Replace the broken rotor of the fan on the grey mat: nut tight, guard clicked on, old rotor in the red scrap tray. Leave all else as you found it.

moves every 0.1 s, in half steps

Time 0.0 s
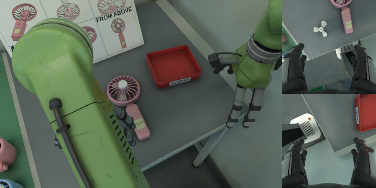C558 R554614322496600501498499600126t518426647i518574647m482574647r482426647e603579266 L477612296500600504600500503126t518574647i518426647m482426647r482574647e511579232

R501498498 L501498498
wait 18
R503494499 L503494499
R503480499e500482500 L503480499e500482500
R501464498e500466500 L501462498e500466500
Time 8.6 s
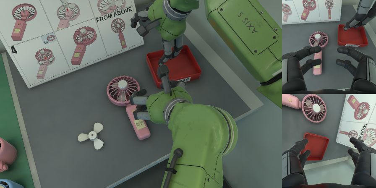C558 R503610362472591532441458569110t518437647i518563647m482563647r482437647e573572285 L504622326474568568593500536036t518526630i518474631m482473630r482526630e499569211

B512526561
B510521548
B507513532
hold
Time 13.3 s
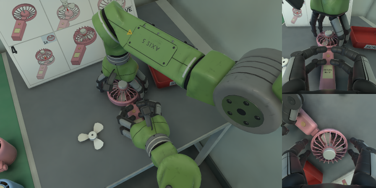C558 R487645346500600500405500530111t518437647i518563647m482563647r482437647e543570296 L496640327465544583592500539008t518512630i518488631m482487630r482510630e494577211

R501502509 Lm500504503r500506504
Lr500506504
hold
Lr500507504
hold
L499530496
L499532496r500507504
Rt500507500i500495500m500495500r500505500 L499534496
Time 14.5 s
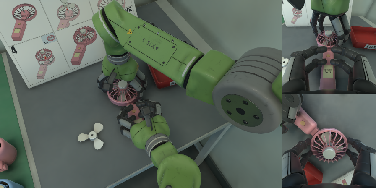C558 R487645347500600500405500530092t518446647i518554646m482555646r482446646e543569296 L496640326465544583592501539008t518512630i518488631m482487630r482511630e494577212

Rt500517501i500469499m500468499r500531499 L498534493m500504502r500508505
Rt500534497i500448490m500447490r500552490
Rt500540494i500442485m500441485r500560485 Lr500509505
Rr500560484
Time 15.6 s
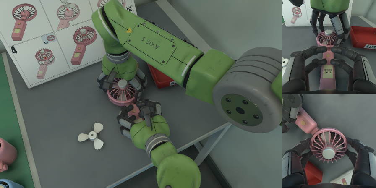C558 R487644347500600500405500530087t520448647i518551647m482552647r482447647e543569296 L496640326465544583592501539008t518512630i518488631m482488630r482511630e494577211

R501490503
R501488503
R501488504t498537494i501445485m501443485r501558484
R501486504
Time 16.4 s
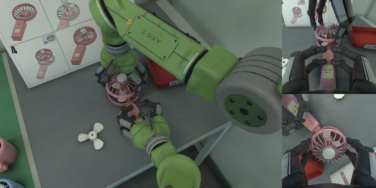C558 R487636347500600501405500530087t520448647i518551647m482552647r482447647e544569296 L496640326465543583592501539008t518512630i518488631m482488631r482511630e494577211

R503484505
R501490504i501445486m501444486r501558485 Lr500511507
hold
R501500504i501445486m501444486r501558485
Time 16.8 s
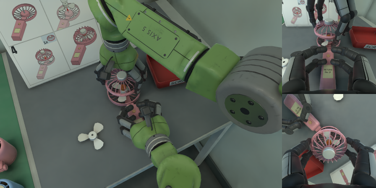C558 R487633347500600500405500530087t520448647i518551647m482552647r482447647e544568296 L496640326465543583592500539008t518512630i518488631m482488631r482511630e494577211

Ri501445485m501444485r501558485 Lm500503502
Ri501445485m501444485r501558485
Ri501445486m501444486r501558485 Lr500512507
Ri501445486m501444486r501558485
R503504505i501445486m501444486r501558485
Ri502445485m502444485r502558485
R502504507i502445485m502443485r502558485
Ri502445486m502444486r502558485
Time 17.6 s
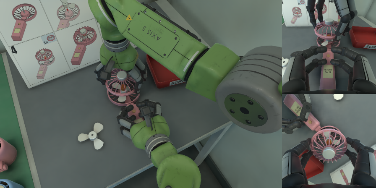C558 R487634347500600500405500530087t520448647i518551647m482552647r482447647e544568296 L496640326465543583592500539008t518512630i518488631m482488631r482511630e494577211

Ri502445486m502444486r502558485
Ri502445486m502444486r502558485
R496502501i502445485m502444485r502558485 L497532495
R482504497500504500500i502445485m502443485r502558485 L497526495r500513507
R463506491500510500500i502445486m502444486r502558485 L499516496
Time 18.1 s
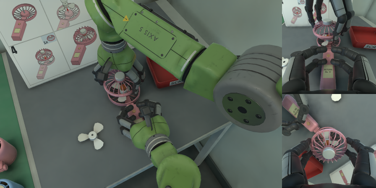C558 R484634346500600501405500532087t520448647i518551647m482552647r482447647e543568296 L496640326465544583592501539008t518512630i518488631m482489631r482512631e494577211

R439506481497516501500i502445486m502444486r502558485 L501504496
R424504476497520501500i502445486m502444486r502558485 L502494494
R417504470499520502500i502445485m502444485r502558485 L505486489m500501499
R420506469500520500500i502445485m502443485r502558485 L508486480m500499498r500505502
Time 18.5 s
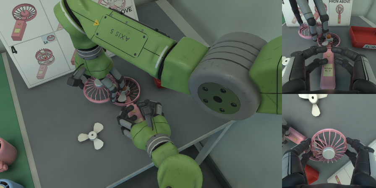C558 R469636342500600499411501545087t520448647i518551647m482552647r482447647e533565298 L497638325465545582592500539008t518512630i518488631m482491632r482523637e493577209

R426508469499518502500i502445485m502443485r502558484 L511492470m500498498r500494497
R443516474501514503500i502445486m502444486r502558485 L509504469r500490494
R467530484501510503500i502445486m502444486r502558485 L506510479m500498500r500490495
R487538494i502445486m502444486r502558485 L505516491r500494497
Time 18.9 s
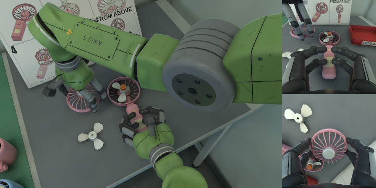C558 R458640337500600500415501553087t520448647i518551647m482552647r482447647e524560299 L498639320464544582592500539008t518512630i518488631m482488631r482514632e492577206

R498542499i502445485m502444485r502558485 L505520497
R502536501i502445485m502443485r502558485 L503518499r500499499
R503528499i503445485m503443485r503558484 L499518496
R503518499i503445486m503444486r503558485 L499520496
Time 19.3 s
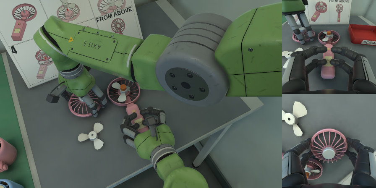C558 R458647337500600500415500553087t520448647i518551647m482552647r482447647e521559301 L498640320465543583592500539008t518512630i518488631m482487630r482511630e492577207

R502510501i503445486m503444486r503558485 Lm500501501
R501506503i503445486m503444486r503558485
Ri503445485m503444485r503558485 Lr500502502
R502504501i503445485m503444485r503558485
Ri503445485m503444485r503558485 Lm500502502r500503502
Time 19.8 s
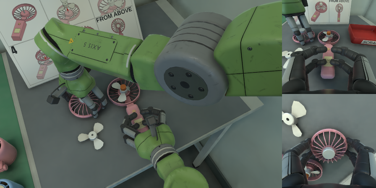C558 R458647337500600500415500553087t520448647i518551647m482552647r482447647e521559301 L499640321465544583592500539008t518512630i518488631m482487630r482511630e492577207

Ri503445486m503444486r503558485
R501500503i503445486m503444486r503558485 Lm500503502r500503503
Ri503445486m503444486r503558485 Lr500504503
Ri503445486m503444486r503558485
Ri503445486m503444486r503558485
Rt499522499i502465496m502464496r502537496
Rt500504500i500494500m500494500r500507500 Lr500504503
Rt500499500i500501500m500501500r500499500
Rt500499500i500501500m500501500r500499500
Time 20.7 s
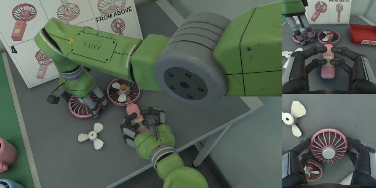C558 R458648337500600500415500553092t520446647i518554647m482554647r482445647e521559301 L499640320465544583592500539008t518512630i518488631m482487630r482511630e492577207

R502500501t500499500i500501500m500501500r500499500 Lm500503502r500505503
Rt500498500i500501500m500502500r500498500
Rt499493499i500506500m500506500r500494500
Ri500507500m500506500r500493500 Lr500505503
Rt499497500i500504500m500503500r500496500
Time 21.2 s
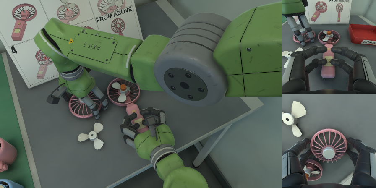C558 R458648337500600500415500553103t519440646i518558647m482559647r482440647e521559301 L498640320465544583592500539008t518512630i518488631m482488631r482512630e492577207

Rt499501500m500499500r500501500
Ri500499500m500499500
R501496503
R501486503t500506500i500497500m500496500r500503500 Lr500505503
R503472503t500511500i500491500m500491500r500509500
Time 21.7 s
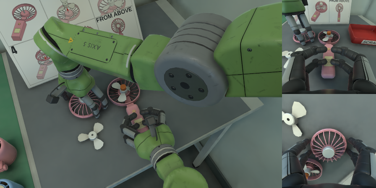C558 R458646337500600500415500553101t518442646i518559647m482558647r482441647e521559301 L498640320465544583592500539008t518512630i518488631m482488631r482512630e492577207

R505460504i500489500m500489500r500512500 L499520496
R509448505500504500500t500507500i500489500m500488500r500512500
R522450509498512499500t500504500i500489495m500488494r500512495 Lm500502501
R549466519498520499500t500504500i500488491m500488490r500512490
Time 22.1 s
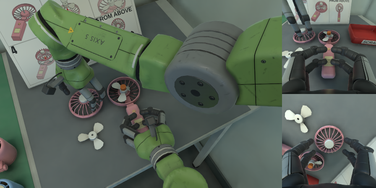C558 R459637338499600500417499556076t518453646i518545646m482544646r482455646e525561299 L498640320465544583592500539008t518512630i518488631m482488631r482512630e492577207

R573484529498526499500t500505498i500488486m500488485r500513485 Lr500505504
R591498537501530498500t500507494i500489488m500489489r500511489 Lm500501501
R597504538501532498500t500508490i500490492m500490493r500511493
R599506539498530499500t500511487i500490497m500490498r500510498 Lr500506504
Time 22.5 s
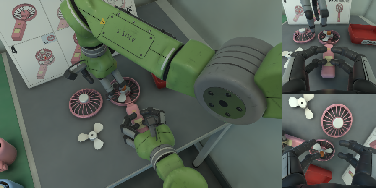C558 R476635344499600500430499571053t518461641i518530631m482529631r482471631e537567297 L498640320465544583592500539008t518512630i518488631m482488631r482511630e492577207

R588510533498526499500t500510490i500494499m500494499r500506499
R565516526501520498500t500508494i500495500m500496500r500504500
R541520517501514498500t500506498m500498500
R520516508t500507499
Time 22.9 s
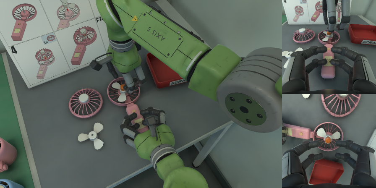C558 R490637349499600500441500581034t518473631i518523631m482523630r482477631e545570296 L498640320465544583592500539008t518512630i518488631m482488631r482511630e492577207

R508512502t500502499i500494498m500494498r500506498
Rt500501500i500499500m500499500r500501500 Lr500507504
Rt500501500i500497499m500497499r500503499
Rt500503501i500502501m500503501r500498501
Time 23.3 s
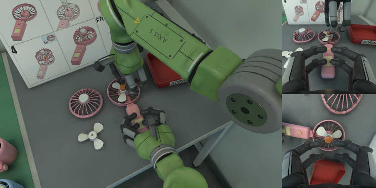C558 R490639350499600500442500581028t518476630i518520630m482520630r482480630e545570296 L498640320465544583592500539008t518512630i518488631m482488631r482511630e492577207

Rm500502501
Rt500501500
Lm500502501
R500500500r500499500 Lr500508504
hold
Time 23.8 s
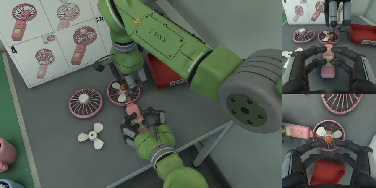C558 R490639350499600500442500581027t518478631i518521631m482521631r482479631e545570296 L498640320465544583592500539008t518512630i518488631m482488631r482511630e492577207

hold
R502500501
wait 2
R502506501
R502512501
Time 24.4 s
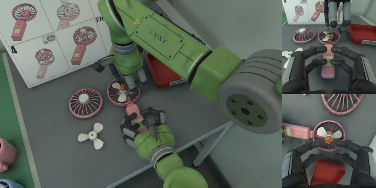C558 R490639349499600500442500581027t518478630i518521631m482521631r482478631e546570296 L498640320465544583592500539008t518512630i518488631m482488631r482512630e492577207

R502518501
R501520503
R502520501
R501516503t500502500i500498500m500498500r500502500 Lr500508505
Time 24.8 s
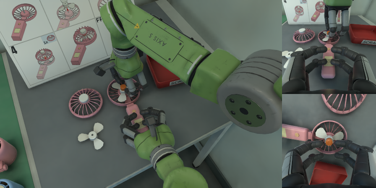C558 R490643349500600500442500581027t518478631i518521631m482521631r482478631e545571296 L498640320465544583592500539008t518512630i518488631m482488631r482512630e492577207

R499512502t500505500i500495500m500495500r500505500
R501508503t500505500r500505500
R502506501t500504500i500495500m500495500r500505500 Lm500501501
Rt500503500i500495500m500495500r500505500
